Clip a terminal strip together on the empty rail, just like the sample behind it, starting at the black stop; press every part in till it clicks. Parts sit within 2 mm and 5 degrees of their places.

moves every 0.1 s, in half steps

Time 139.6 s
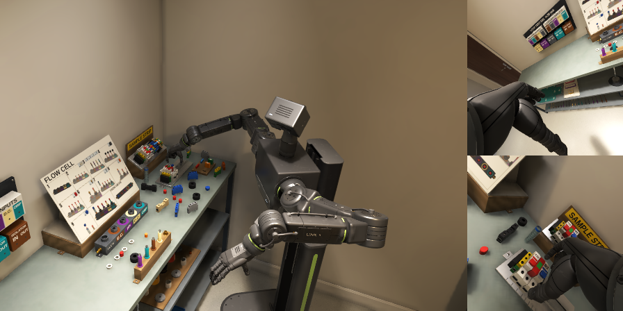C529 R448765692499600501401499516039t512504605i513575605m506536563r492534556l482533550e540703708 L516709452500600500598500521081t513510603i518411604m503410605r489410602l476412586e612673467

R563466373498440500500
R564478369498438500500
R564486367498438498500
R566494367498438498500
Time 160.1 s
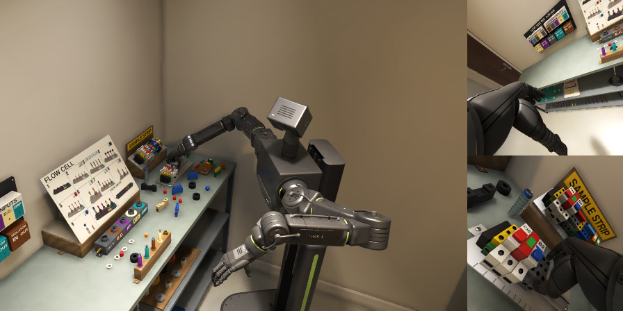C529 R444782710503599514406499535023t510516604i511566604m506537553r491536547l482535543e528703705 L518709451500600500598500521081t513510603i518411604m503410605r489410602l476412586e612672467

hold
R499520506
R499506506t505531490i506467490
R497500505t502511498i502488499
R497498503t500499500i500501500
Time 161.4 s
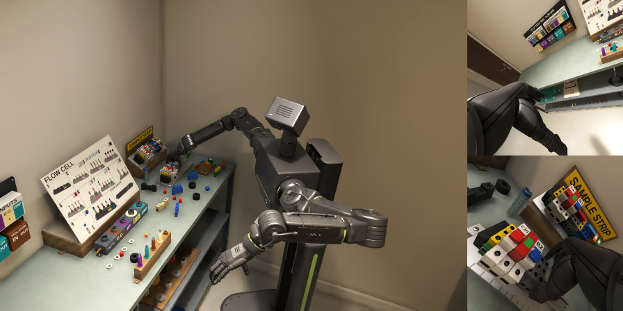C529 R444782711505599513406501535038t512504604i512573605m506537558r491535550l481534545e529702705 L516709452500600500598500521081t513510603i518411604m503410605r489410602l476412586e612672467

R514478501500492502500t501502500r500499504
R532468503498480502500r500500503l500500503
R556466504496466501500e581494516
R578470507494452501500t500498500i500503500r500500501e602496519
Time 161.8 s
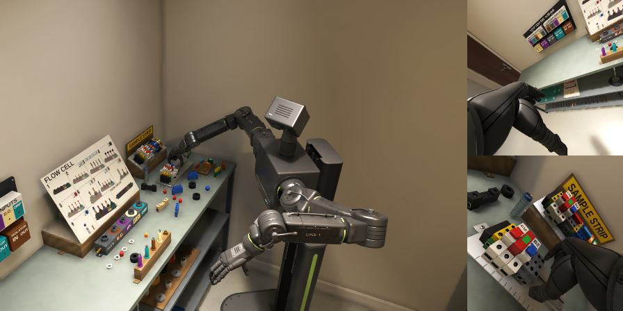C529 R447778711504599513404500526036t512506604i512572605m506536562r492534555l482533550e536701707 L516709452500600500598500521081t513510603i518411604m503410605r489410602l476412586e612672467

R594476509494440501500
R602480510494434501500
R606484511494432501500
R606486513492430500500e599504495
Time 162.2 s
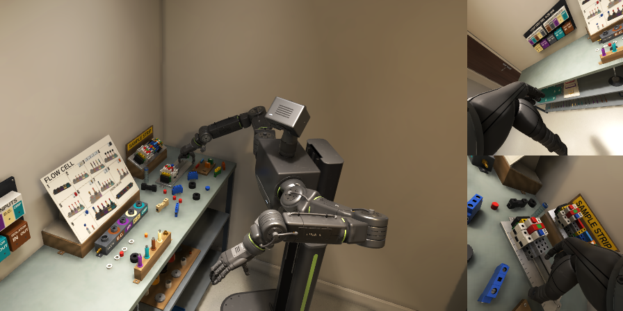C529 R463775712501599510400501493039t512504604i512575605m506536562r492534555l482533550e553700709 L516709452500600500598500521081t513510603i518411604m503410605r489410602l476412586e612673467

R606490513492430500500e596522491
R606492511490428500500
R605496509490428500500
R605498507490428498500
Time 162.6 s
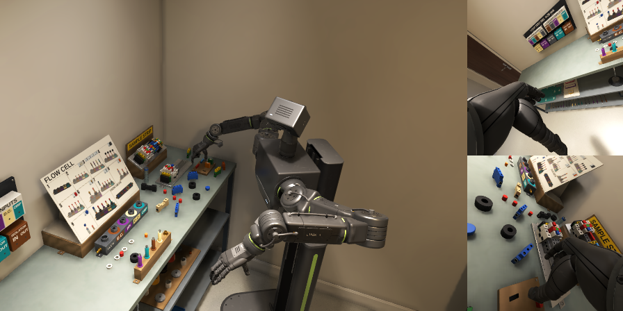C529 R480774715498600506410501456039t512504604i512575605m506536562r492534555l482533550e567704707 L516709452500600500598500521081t513510603i518411604m503410605r489410602l476412586e612673467

R605500507490428498500
R603502508493432496500
R594504509493436496500
R580508507495446495500
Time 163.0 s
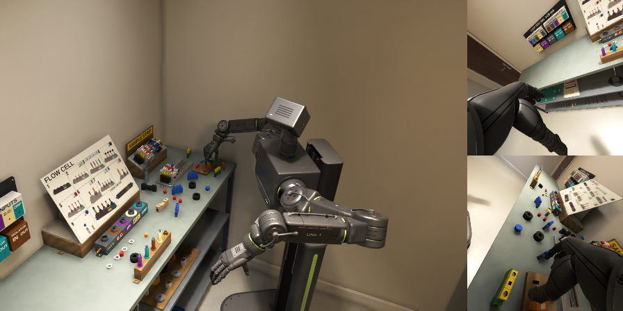C529 R496774716498600502432500426039t512504604i512575605m506536562r492534555l482533550e574708705 L517709452500600500598500521081t513510603i518411604m503410605r489410602l476412586e612673467

R562510506495458495500
R542510503497470495500e500494500
Re493492503
R512504501
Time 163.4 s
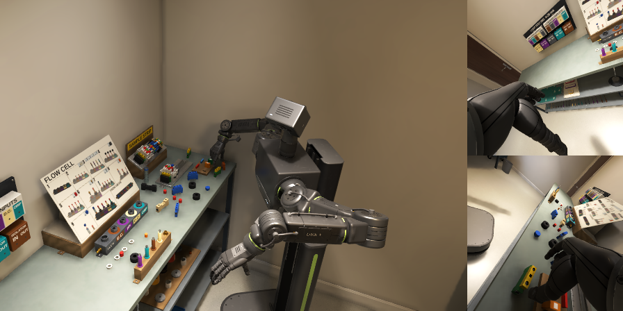C529 R504775717499600500448499415039t512504604i512575605m506536562r492534555l482533550e574708705 L517709452500600500598500521081t513510603i518411604m503410605r489410602l476412586e612673467

hold
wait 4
R498500500
hold
R498502500
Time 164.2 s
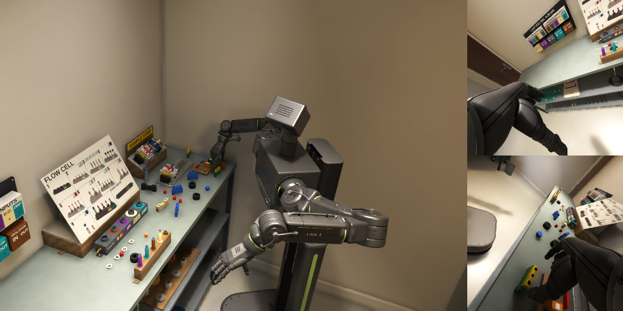C529 R504776717500600500449500414039t512504604i512575605m506536562r492534555l482533550e574707705 L517709452500600500598500521081t513510603i518411604m503410605r489410602l476412586e612672467

hold
R500500500
hold
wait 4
R500508500
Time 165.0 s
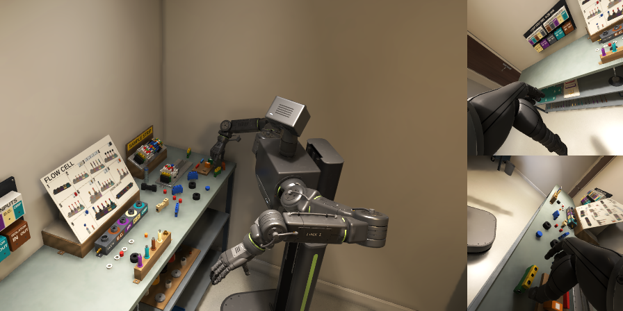C529 R504776717500600500449500414039t512504604i512575605m506536562r492534555l482533550e574707705 L516709452500600500598500521081t513510603i518411604m503410605r489410602l476412586e612672467

R500516500500502500500
R500526500
R502532500502502500500
R502536500
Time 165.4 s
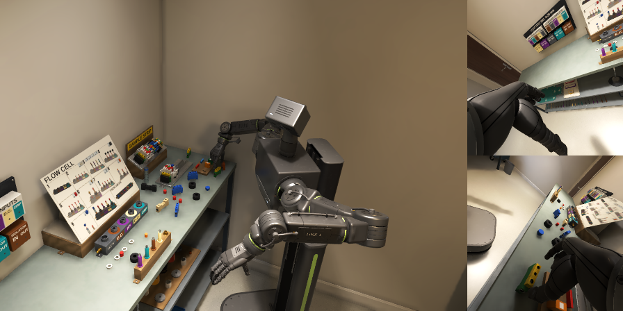C529 R504779717500600500448500414039t512504604i512575605m506536562r492534555l482533550e573708706 L516709452500600500598500521081t513510603i518411604m503410605r489410602l476412586e612672467

R502536498t500504500i500497500
R500528498t500506500i500495500
R500520500
R500512500t500505500i500495500
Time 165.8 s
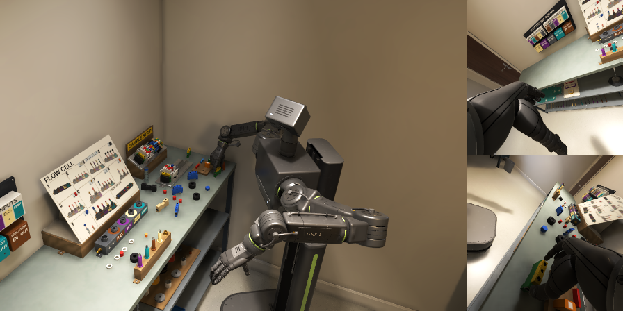C529 R504784717500600500448500415032t512509604i512571605m506536562r492534555l482533550e572710706 L516709452500600500598500521081t513510603i518411604m503410605r489410602l476412586e612672467

R500508500t500504500i500495500
Rt500504500i500495500
Rt500503500i500495500
Rt500499500i500499500
Rt501506500i501493500
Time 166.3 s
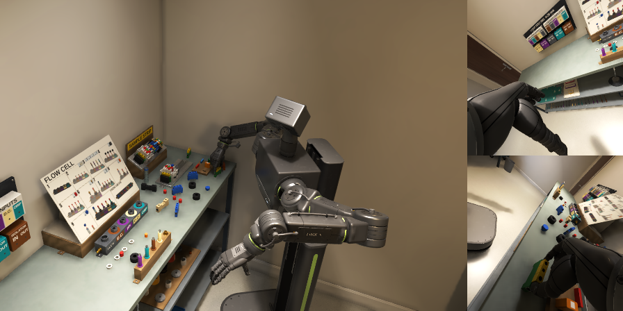C529 R504785717500600500448500415027t512512604i512566605m506536562r492534555l482533550e572710706 L516709452500600500598500521081t513510603i518411604m503410605r489410602l476412586e612672467

Rt501514498i501487498m500500498r500500498l501500498
Rt502519497i502482497m500500497
Rr500500497
Rt501520496i502481496m500500497l501500498
R500492500m500500497r500500498
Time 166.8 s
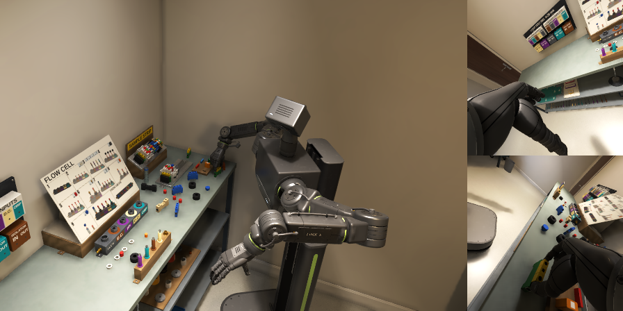C529 R504785717500600500448500415024t513513604i512565605m506537559r492534552l482533548e572710706 L517709452500600500598500521081t513510603i518411604m503410605r489410602l476412586e612672467

R498476500500502500500r500500498l500500498
R490452500500508500500m500500497r500500498l500500498
R476428499500516500500
R455416498500530500500m500500498r500500498l500500498
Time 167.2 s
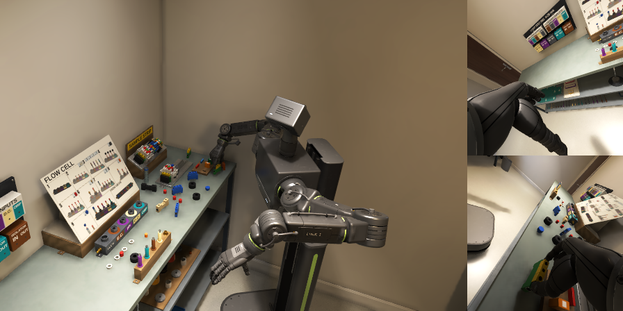C529 R503779717500600500445500416024t512514604i512565605m506537555r492534550l482533545e573708706 L516709452500600500598500521081t513510603i518411604m503410605r489410602l476412586e612672467

R433416499500546500500
R414430499500558500500m500501498r500501498l500501498
R404444499500566502500
R400460500500568502500
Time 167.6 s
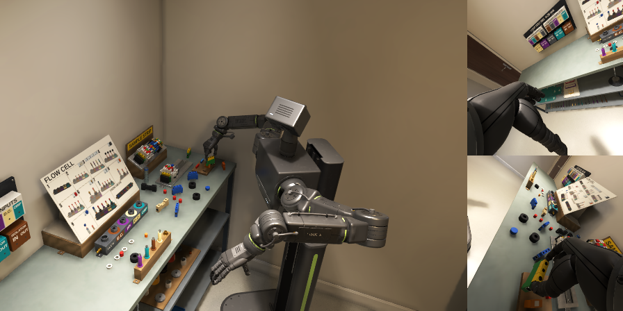C529 R491768717501600501424501435025t512514604i512565605m506537553r492534548l482534543e572704706 L517709452500600500598500521081t513510603i518411604m503410605r489410602l476412586e612672467

R398472500500568502500
R398482500500568502500i503481496r500501499l500501500
R398490500500568502500
R400498500502570502500
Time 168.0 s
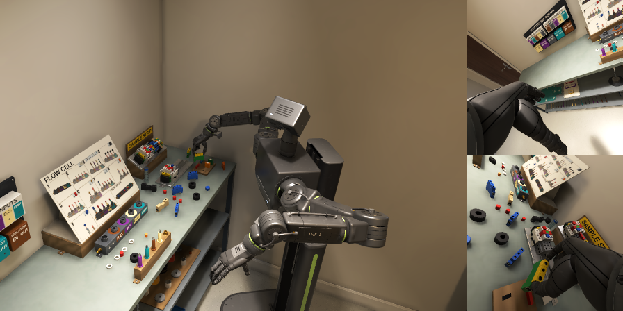C529 R475764717501600500405501467025t512514604i513565605m506538553r492535547l482535543e564699708 L516709452500600500598500521081t513510603i518411604m503410605r489410602l476412586e612672467

R400506498502570502500
R398516498502568502500e415490504
R398526498500568502500e406506500
R402540499502564502500
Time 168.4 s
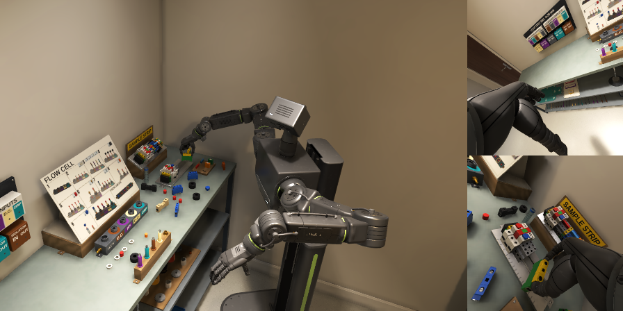C529 R461765717501600500400501500025t512514604i513565605m506538553r492535547l482535543e551696709 L516709452500600500598500521081t513510603i518411604m503410605r489410602l476412586e612672467

R414554499502558502500
R434560500502544502500
R459558499502528502500
R480546500502516500500
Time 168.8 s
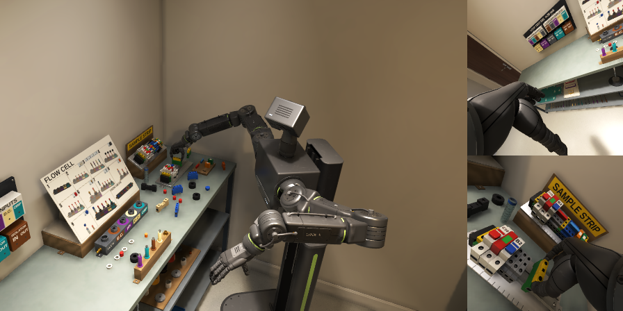C529 R447775717501600499405501531025t512514604i513565605m506538553r492535547l482535543e537700707 L516709452500600500598500521081t513510603i518411604m503410605r489410602l476412586e612673467

R494528501
hold
hold
hold
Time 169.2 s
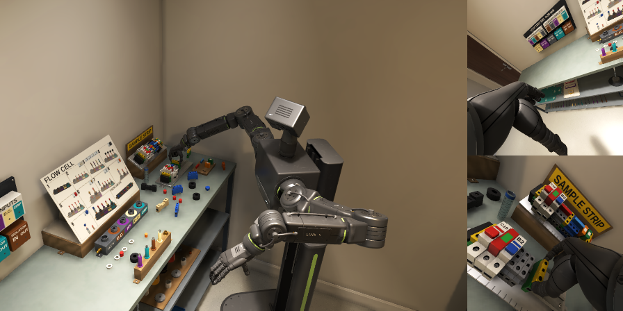C529 R446778717501600500406501534025t512514604i513565605m506538553r492535547l482535543e535701707 L516709452500600500598500521081t513510603i518411604m503410605r489410602l476412586e612673467

hold
hold
hold
R504498501
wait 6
R502502492502504502500t503519496r499501499
R501504488502506502500
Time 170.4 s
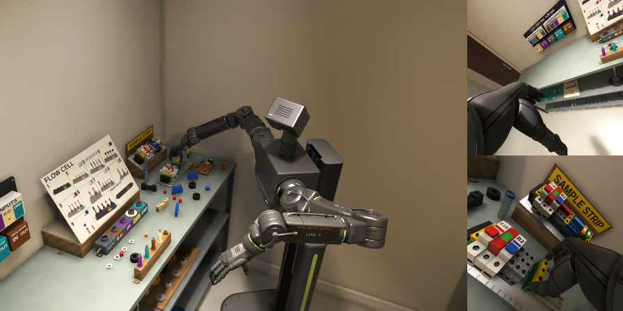C529 R446778717501600500406500535025t512514604i513565605m506538553r492535547l482535543e535701707 L516709452500600500598500521081t513510603i518411604m503410605r489410602l476412586e612673467

R500508484500506502500
R498508483500504502500
R497508485
R499506487
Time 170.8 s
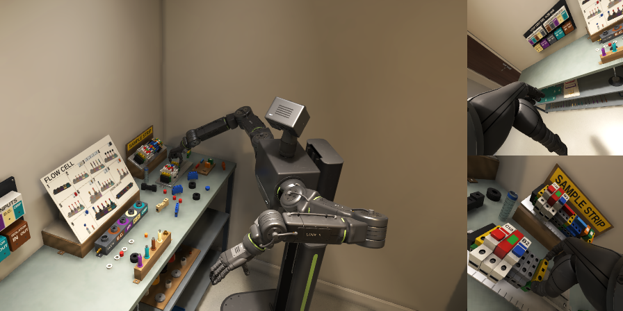C529 R445780714499600500407499537025t514514604i513565605m506538553r491536547l482535543e534701707 L516709452500600500598500521081t513510603i518411604m503410605r489410602l476412586e612673467

R499508494
R501510496
R500512498
R500512498
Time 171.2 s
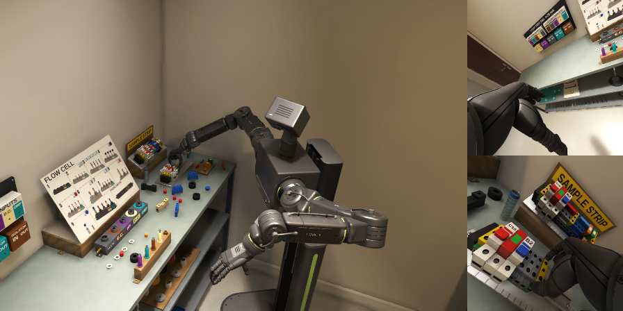C529 R445781714499600500407499537025t512514604i513565605m506538553r491536547l482535543e533702706 L516709452500600500598500521081t513510603i518411604m503410605r489410602l476412586e612673467

hold
R502506498
hold
hold
hold
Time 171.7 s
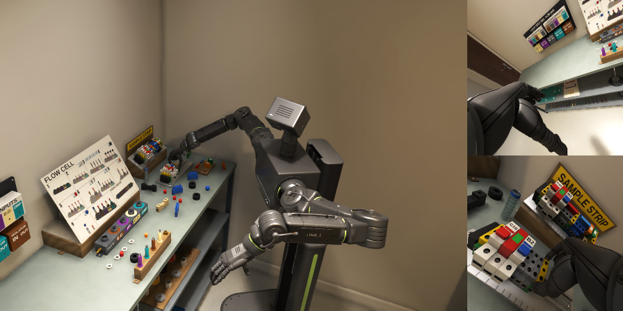C529 R445782713499600501407499537024t511514604i513565605m506538553r491536547l482535543e533702706 L516709451500600500598500521081t513510603i518411604m503410605r489410602l476412586e612673467

R502512500t505529492i503471491r500500501
R502518500t507540484i506460483
R502524502t507541483i507460482
R503528505t507542482i508459481
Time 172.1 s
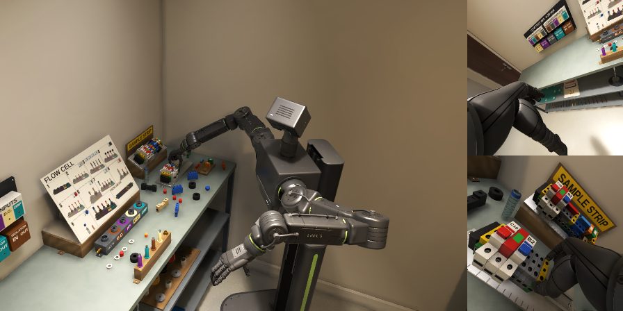C529 R445782713499600501407498537023t511516604i511565605m506538553r491536548l482535543e532702706 L517709451500600500598500521081t513510603i518411604m503410605r489410602l476412586e612673467

R501532504t506541483r500500499
R501532506
hold
hold
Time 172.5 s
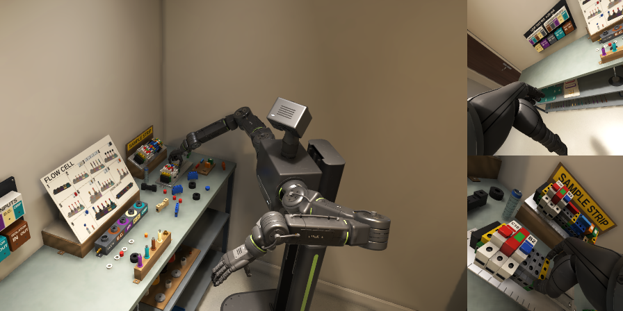C529 R446782713499600500407499537022t511517604i511567605m506538553r491536547l482535543e532702706 L517709451500600500598500521081t513510603i518411604m503410605r489410602l476412586e612673467

R498532508
hold
hold
R499518506
R497506505t504530489i505465489
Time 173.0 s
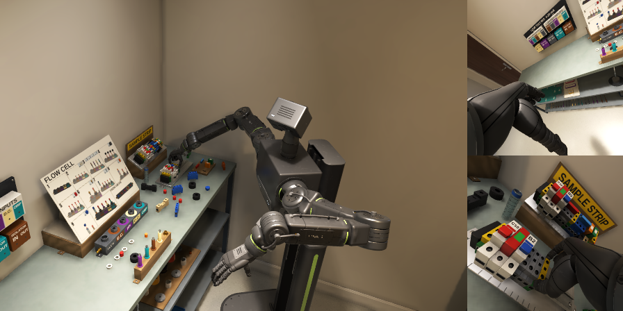C529 R446782713499600500407499537022t511518604i512567605m506538553r491536547l482535543e532702706 L517709451500600500598500521081t513510603i518411604m503410605r489410602l476412586e612673467

R497500505t501511498i501487499
R496498501t498500500i498501500
Rt496500500i493503500
R498498498t498500500i498504500
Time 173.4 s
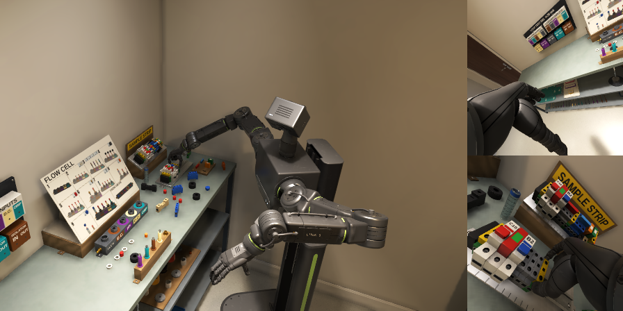C529 R445782714499600500407499537027t512513604i513568605m506538553r491536547l482535543e533702706 L516709451500600500598500521081t513510603i518411604m503410605r489410602l476412586e612673467

Rt499500499i498503499
Rt500496500i499506500m500500501r500499501l500500501
Rt501492500m500499505r500498503l500500502
Rt502492500i501502500m500500505r500499505l501498504
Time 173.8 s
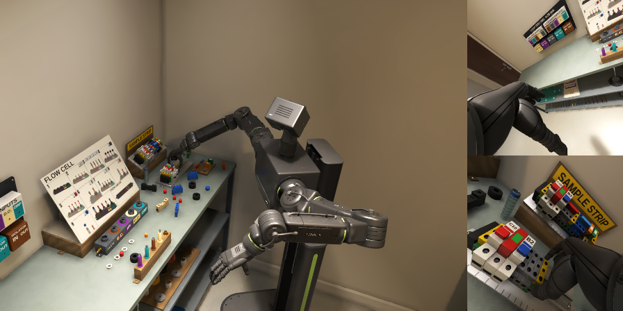C529 R445782714499600500407499537035t512508604i512574605m506537556r491534549l481535544e533702706 L516709452500600500598500521081t513510603i518411604m503410605r489410602l476412586e612673467

Rt501496500i501498500m500500505r500499503l500499502
R502488498t501500500m500500505r500500502l501499504
R503470495500496500500r500500502l500499503
R504448480500488500500t500498500i500503500m500500503l501499503
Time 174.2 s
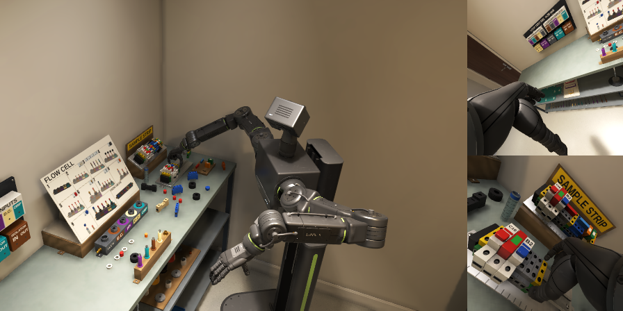C529 R445781713499600501407499537036t513506604i512572605m506537561r491534552l482533548e533701707 L516709452500600500598500521081t513510603i518411604m503410605r489410602l476412586e612673467

R507428459500474500500r500500502
R513422433500456500500r500500502
R516428411500442500500l500500501
R519440396500432500500r500500502
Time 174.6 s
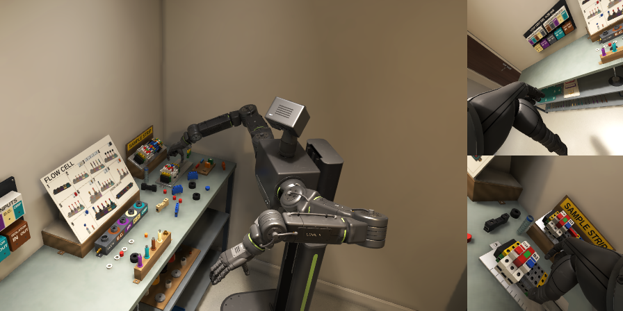C529 R447768703499600501401499514040t513503604i512575605m506537562r491534555l482533550e539699708 L516709452500600500598500521081t513510603i518411604m503410605r489410602l476412586e612673467

R518454389500426500500
R519466385498424500500
R517474385498424500500
R519482385498424500500
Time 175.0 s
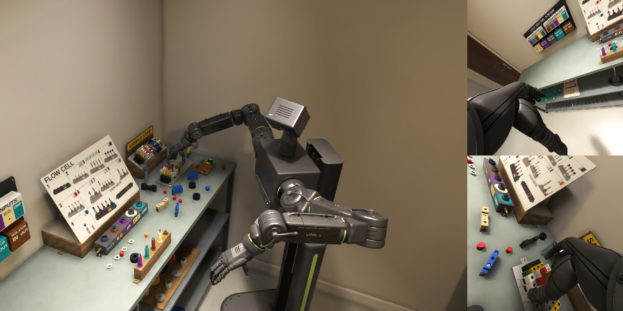C529 R449763685499600501404500473040t513503604i512575605m506537562r491534556l482533550e541697708 L516709452500600500598500521081t513510603i518411604m503410605r489410602l476412586e612673467

R520486383498424500500
R520492383498424500500
R520496383498424500500
R518498383498424500500
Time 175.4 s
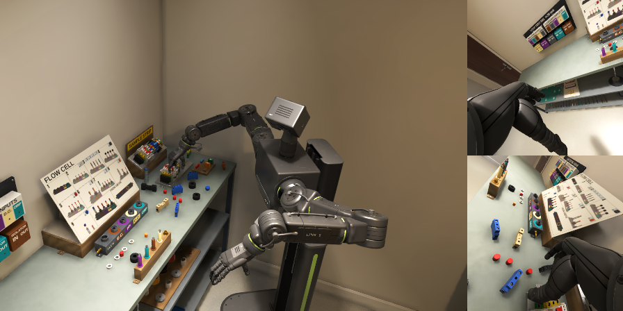C529 R452761669499600501419500441040t513503604i512575605m506537562r491534556l482533550e537698708 L516709452500600500598500521081t513510603i518411604m503410605r489410602l476412586e612673467

R519502385498424500500
R519506385498424500500
R519512385498426500500
R519518385498426500500e422518473
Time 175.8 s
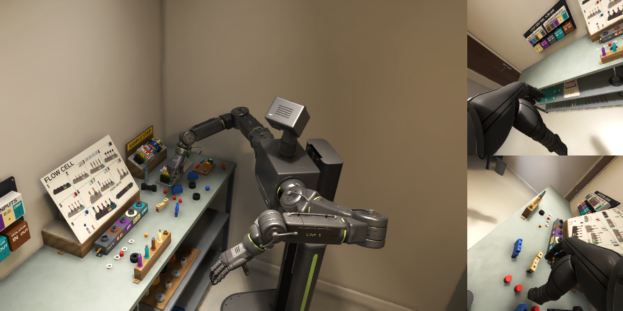C529 R455763648500600500455500411040t513503604i512575605m506537562r491534556l482533550e528701705 L516709452500600500598500521081t513510603i518411604m503410605r489410602l476412586e612673467

R519524385498426500500e414516465
R518534391498428500500
R516546399500434500500
R514554419500446500500
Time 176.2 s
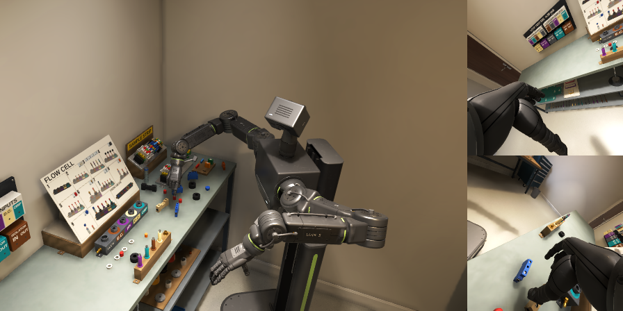C529 R457767633500600500488500401040t513503604i512575605m506537562r491534556l482533550e515704699 L516709451500600500598500521081t513510603i518411604m503410605r489410602l476412586e612673467

R512556445500464500500
R509546469500480500500
R505528487
hold
